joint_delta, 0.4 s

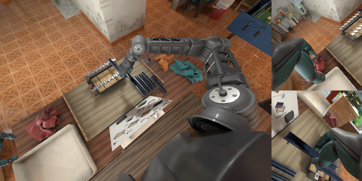R joints 39 70 -49 113 89 -62 -48, 467 -278 1083, 11 -14 -98, 21 97 -11, 18, tips 15 30 124, 24 63 126, 7 63 125, -10 43 56. L joints 33 52 -11 122 62 -93 15, 500 286 1255, 0 0 -100, -93 37 0, 40, tips 15 -9 124, 15 -84 125, 7 -43 74, -10 -40 66. Torso joints 600. Base. Head -50 68. Camera 196 -44 1659, 24 -29 -93, -77 -64 0

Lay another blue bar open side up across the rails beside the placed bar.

R599344495301477406441485t502521493i498490497m499490496r500500500 L500500500500500500500499t500500500i499500500m500500500r500500499 B500500500
